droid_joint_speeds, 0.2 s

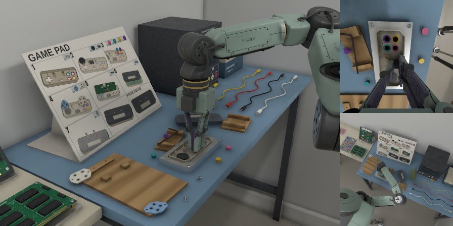R joints 71 108 -81 131 -67 84 147, 565 -6 40, -5 3 -100, -100 -5 5, 10. Torso joints 570. Base. Camera 152 703 487, 52 -75 -41, -82 -57 0

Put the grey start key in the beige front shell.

[-0.01, 0.02, 0.00, 0.02, -0.03, -0.01, 0.03, 0.83, 0.000, 0.000, 0.000, 0.00]
